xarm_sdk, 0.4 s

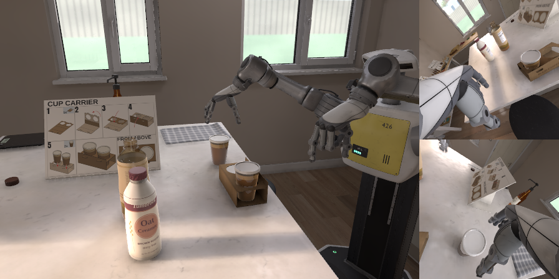R 571 -378 179, 0 0 -100, 64 -77 0, 104, tips 9 -10 133, 25 110 136, 7 112 135, -12 113 131. L 608 119 218, 0 0 -100, -95 30 0, 53, tips 11 -3 134, 16 -98 136, 7 -47 80, -11 -44 71. Base. Camera 1289 545 540, -54 -76 -35, -81 58 -1
right.set_servo_cartesian([571.0, -377.5, 179.3, -179.8, 0.1, 39.8])
right.set_gripper_position(850)
right.move_thumb(8.8, -10.2, 132.8)
right.move_index(24.6, 110.0, 135.6)
right.move_middle(6.5, 112.3, 135.5)
right.move_ring(-11.5, 112.8, 131.5)
left.set_servo_cartesian([608.5, 118.6, 217.6, 179.9, 0.1, -107.5])
left.set_gripper_position(434)
left.move_thumb(10.9, -3.5, 133.8)
left.move_index(16.2, -98.3, 135.7)
left.move_middle(6.8, -46.9, 79.9)
left.move_ring(-10.6, -43.7, 71.0)
base.move(0.0, 0.0, 0.0)

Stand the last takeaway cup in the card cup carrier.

right.set_servo_cartesian([589.0, -373.5, 123.6, -179.9, 0.0, 39.8])
right.move_thumb(9.1, -7.6, 133.3)
right.move_index(24.6, 111.6, 135.2)
right.move_middle(6.5, 112.5, 135.5)
right.move_ring(-11.5, 112.9, 131.4)
left.set_servo_cartesian([608.8, 118.3, 217.4, 179.8, 0.1, -107.5])
left.set_gripper_position(432)
left.move_thumb(10.8, -3.4, 133.8)
left.move_index(15.6, -98.4, 134.9)
left.move_middle(6.8, -46.9, 79.5)
left.move_ring(-10.6, -43.7, 71.1)
